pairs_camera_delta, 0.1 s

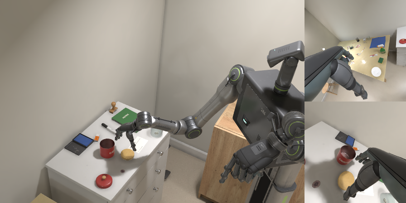R -152 237 2010, -5 82 57, -76 -40 51, 114, tips 18 -13 147, 25 124 148, 5 125 149, -15 125 145, -33 123 122. L 291 244 1149, -7 79 60, 96 -10 25, 83, tips 18 13 147, 18 -124 147, 7 -52 88, -12 -47 79, -25 -47 71. Camera 1521, 7 -79 -60

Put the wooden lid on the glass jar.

R: position x=+3 y=+9 z=+2 rotation rx=+1.3 ry=+0.5 rz=+1.1 index index_x=+0 index_y=+0 index_z=+0 ring ring_x=+0 ring_y=+0 ring_z=+0 | L: position x=+0 y=+0 z=+0 rotation rx=-0.1 ry=+0.0 rz=+0.0 grip=+1 thumb thumb_x=+0 thumb_y=+0 thumb_z=+0 index index_x=+1 index_y=+0 index_z=+0 middle middle_x=+0 middle_y=+0 middle_z=+1 ring ring_x=+0 ring_y=+0 ring_z=+0 little little_x=+0 little_y=+0 little_z=+0
